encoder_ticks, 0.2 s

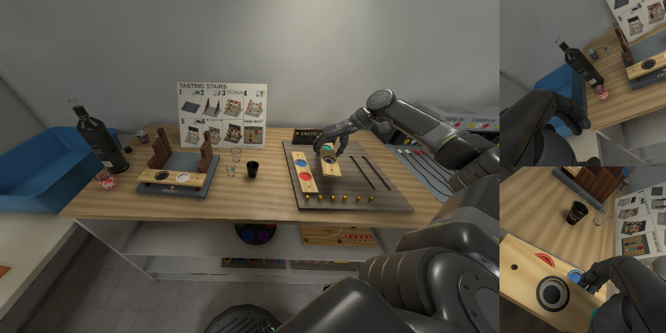R joints 108 89 -101 74 122 -78 -67, 390 -559 112, 0 -1 -100, 64 77 -1, 53, tips 15 12 125, 24 80 125, 6 80 125, -10 41 58, -22 41 53. L joints 91 70 -43 118 89 -94 31, 402 299 308, 8 -3 -100, -96 26 -9, 36, tips 16 -21 124, 23 -72 125, 6 -72 126, -10 -40 66, -22 -39 60. Torso joints 286. Base. Head -29 40. Camera 87 -42 503, 64 -37 -67, -48 -88 2
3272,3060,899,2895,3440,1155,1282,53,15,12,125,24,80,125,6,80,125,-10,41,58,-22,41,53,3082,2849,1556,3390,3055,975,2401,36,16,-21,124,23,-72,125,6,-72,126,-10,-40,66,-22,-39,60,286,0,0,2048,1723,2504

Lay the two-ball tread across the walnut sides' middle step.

3285,3057,935,3010,3377,1211,1470,38,16,31,122,23,71,125,6,71,123,-10,41,57,-21,41,52,3082,2849,1556,3390,3055,975,2401,36,16,-21,124,23,-72,125,6,-72,126,-10,-40,65,-21,-39,60,286,0,0,2048,1723,2504
